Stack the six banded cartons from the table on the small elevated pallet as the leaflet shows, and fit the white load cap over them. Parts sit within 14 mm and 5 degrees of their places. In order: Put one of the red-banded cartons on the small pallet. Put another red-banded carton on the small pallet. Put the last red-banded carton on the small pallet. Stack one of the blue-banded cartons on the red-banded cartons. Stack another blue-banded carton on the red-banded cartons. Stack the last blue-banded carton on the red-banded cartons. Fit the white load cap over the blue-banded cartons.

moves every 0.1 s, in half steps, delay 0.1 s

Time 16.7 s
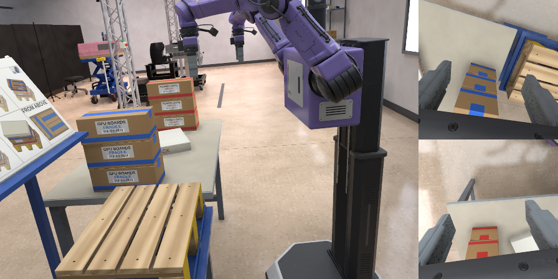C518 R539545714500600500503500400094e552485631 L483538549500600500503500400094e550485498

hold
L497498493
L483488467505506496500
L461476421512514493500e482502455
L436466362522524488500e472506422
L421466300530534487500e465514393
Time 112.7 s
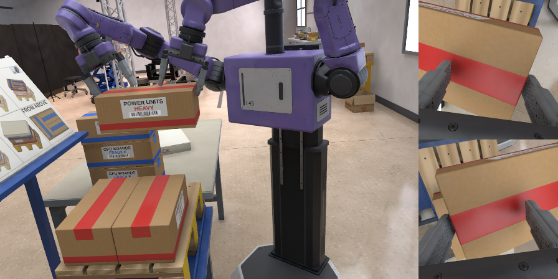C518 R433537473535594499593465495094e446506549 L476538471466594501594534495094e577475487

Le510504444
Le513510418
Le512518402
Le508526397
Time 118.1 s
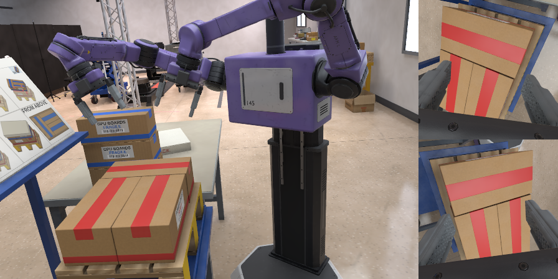C518 R420554486539592500592461501094e438516559 L469554486461592500592539500094e569487461

L503500502
L502500501
hold
hold
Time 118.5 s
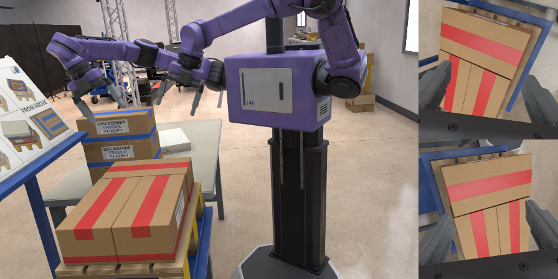C518 R419554487540592500592460501094e439515559 L470554487461592500592539501094e569486462

hold
hold
R500500500 B498500505
B493500513
B488500524
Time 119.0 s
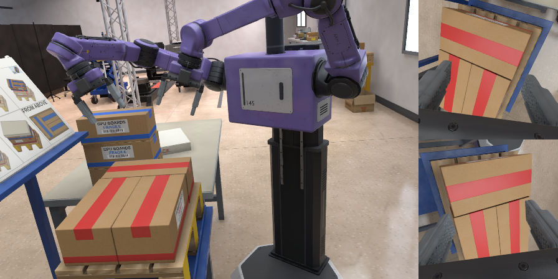C518 R420554486540592501592460502094e439515558 L470555487461592499592539501094e571486463

R504498501 L504498501 B483499535
B479499545
R504498498 L504498498 B475499553
R504498498 B471498560
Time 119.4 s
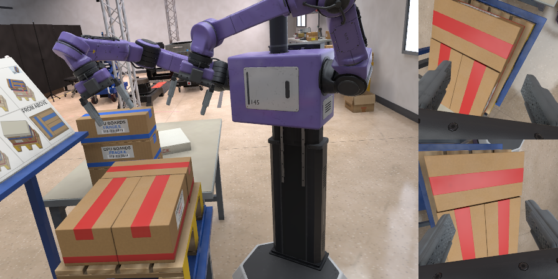C518 R431554478539592505591460511094e443516550 L481554483461592495591539511094e586486471

B467498568
L503498502 B464497573
R503498502499500502500 B462497578
B460497582
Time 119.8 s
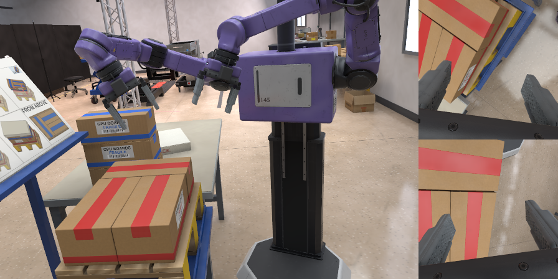C518 R455554465538592512587460529094e453515538 L503554480463592488587539528094e609486489

B459496584
R500500500 L500500500 B458496586
B458496584
B458496582
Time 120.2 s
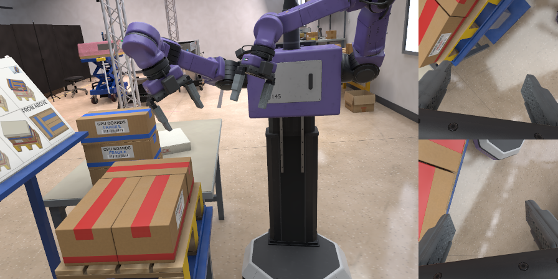C518 R488554455533592521578461549094e468515526 L531554482467592479578539549094e631486517

B459496580
B461497576
B464497571
R496500499 L497500501 B466497567
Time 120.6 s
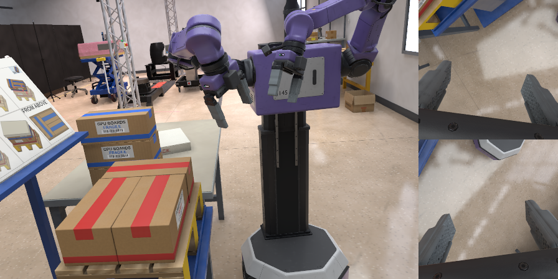C518 R520554455527592528564461566094e484515518 L555554491472592472564540565094e645486547

B469497560
B473498551
B478498543
B482498535
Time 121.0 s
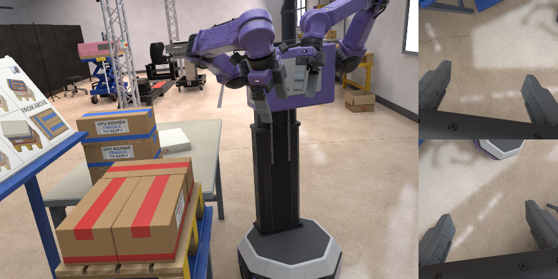C518 R543554459522592532552461576094e496515516 L572554501477592467552540576094e650486570

R497502498 B487499527
L498502496 B491499517
R496500499 L497500498
B494499497
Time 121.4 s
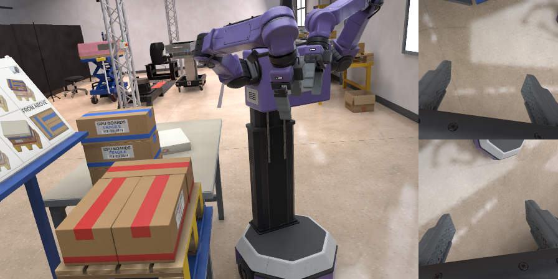C518 R552554462520592534546461580094e499515516 L578554505480592466547540579094e650486578

B486499484
B474500468
R494494508 L493496510 B463501450
R491494511 B453502436
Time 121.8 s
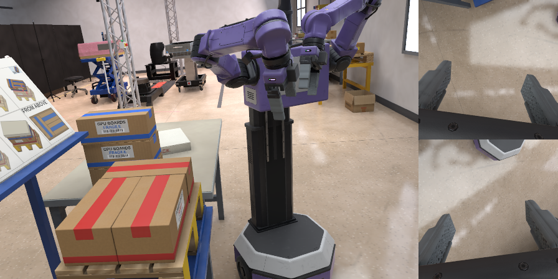C518 R542555469521592533550461577094e490515530 L570555511478592468551539577094e645486581

B445503427
R497498505 B440504420
R501498503 B437505417
B436505417
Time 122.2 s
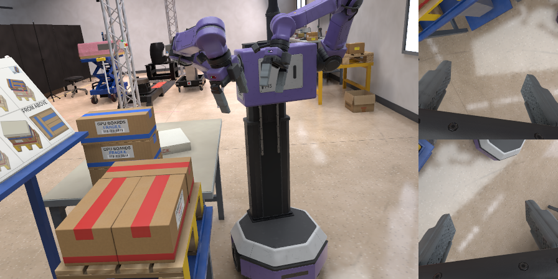C518 R506554502528592528565461566094e467515574 L542555538472592472565539565094e629486591

B437505420
B441505425
B448504433
B456504445
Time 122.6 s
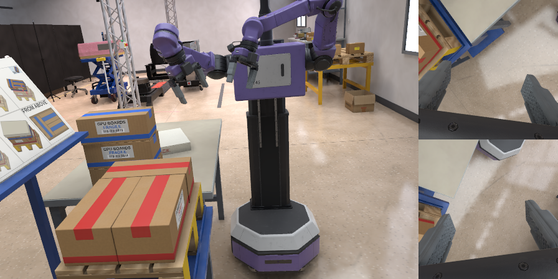C518 R477554546533592520577461550094e455515621 L520554572467592479578539549094e617486604

R504502493 B466503459
R504502493 B477502474
R504502493 L503502492 B489502490
R505502489 L504502491
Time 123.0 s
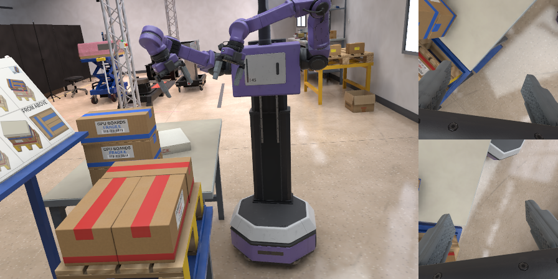C518 R466554569535592516582461541094e452515642 L511554591465592482583539540094e612486611

hold
R502502494
hold
hold
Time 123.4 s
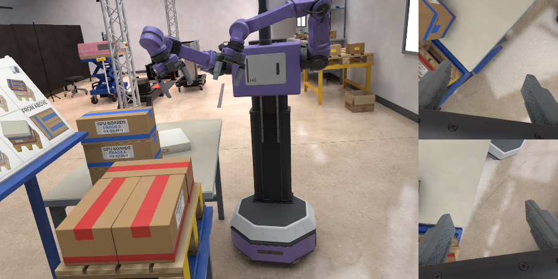C518 R467554567535592517582461541094e453515641 L512555589465592483583539541094e613486610

B501500499
B508500494
B518500486
B529499476
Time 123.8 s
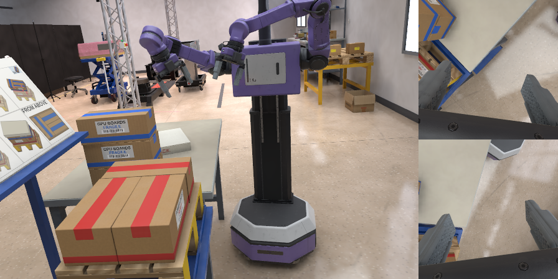C518 R466553567535592517583461541094e452515639 L512554589464592482583540540094e612486607

R494504494 B538499466
B547498459
L496502499 B555497454
B561497449
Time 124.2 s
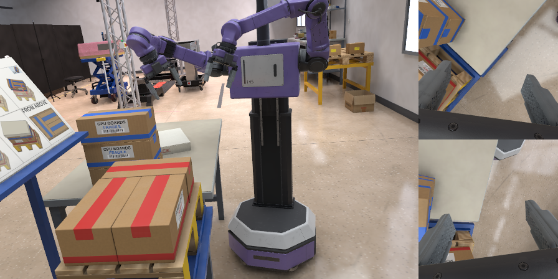C518 R451554561537592513586461533094e442515634 L498554578463592486586540532094e598486585

R498502499 B566496448
B569496445
B571496445
B570496446
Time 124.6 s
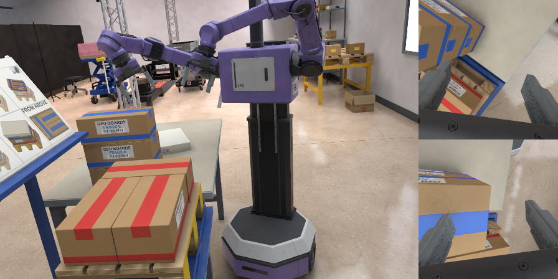C518 R425554554538592508590461519094e428515628 L475554564461592492590539519094e574486555

L499500502 B568496447
B565496451
B559497456
B552497462
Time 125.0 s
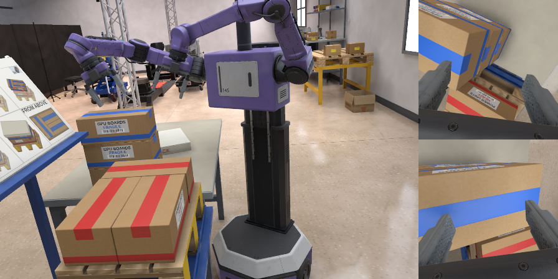C518 R398554551539592502592461505094e413515623 L449554553461592498592539505094e547486530

B544498468
B535498475
B525499483
R504496501 L506498502 B514499492
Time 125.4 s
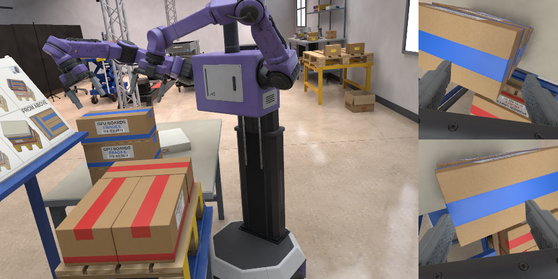C518 R382554550539592498592461497094e404515622 L432555548461592502592539496094e530486517

hold
L507496500
hold
hold
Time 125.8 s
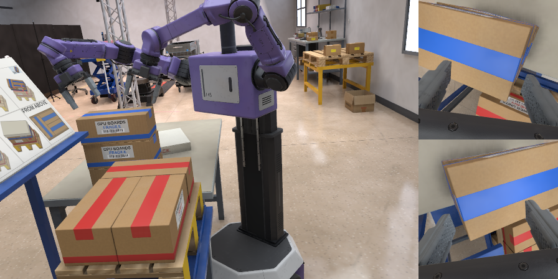C518 R381554549539592498592461496094e404515621 L431554547461592502592539496094e529486516

hold
R498502499
L500500500
hold
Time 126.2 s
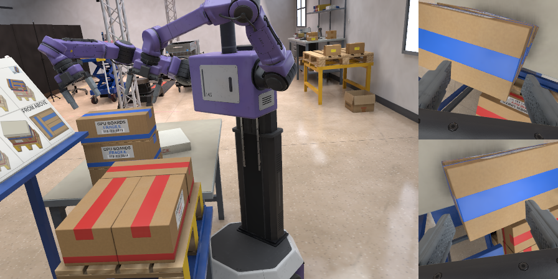C518 R380554550539592498592461496094e404515621 L431554547461592502592539496094e529486516

hold
hold
hold
R501506498 L498504499
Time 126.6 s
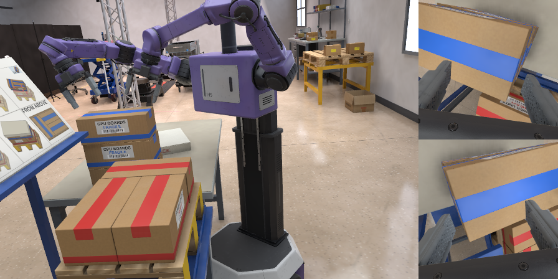C518 R380554550539592498592461496094e404515621 L431554547461592502592539496094e529486517

R502512497 L498512499
R504524498 L497524498
R504538498 L496538499
R506550499 L493550500
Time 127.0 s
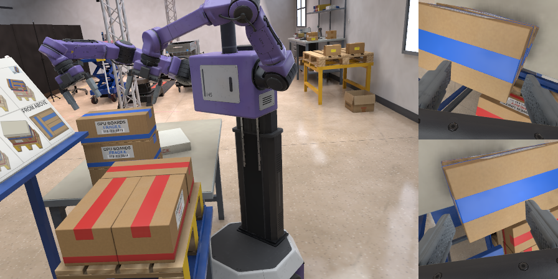C518 R381556549539592498592461496094e403516621 L430557547461592502592539496094e528487517

R507558500 L490556501
R512554500 L490552501
R512544500 L490544501e479514498
R512528500 L493530500
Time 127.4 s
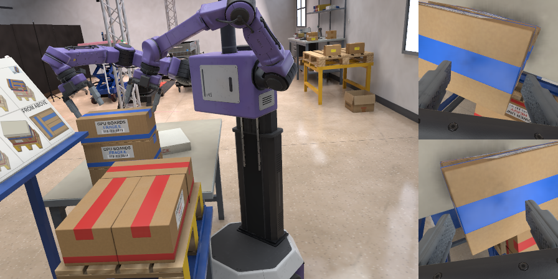C518 R382565549539592498592461496094e402519624 L429565547461592502592539496094e524488517

R510516499 L490516501
R516506498 L486506500
R522502500 L480502501
R522500500 L480500501
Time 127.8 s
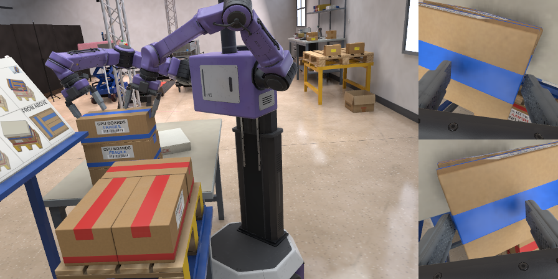C518 R384568549539592498592461496094e402520625 L427568547461592502592539496094e522490517

R523500498 L479498503
R523500498 L480498501
hold
R519498496500498493500
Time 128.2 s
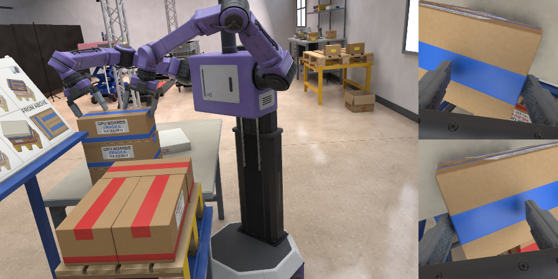C518 R384568550536593498593464496094e402519626 L426568547464593502593536495094e521491518

hold
R519498496
hold
R519496496 L483494501
R519488496 L483486501
R519478496 L483476501
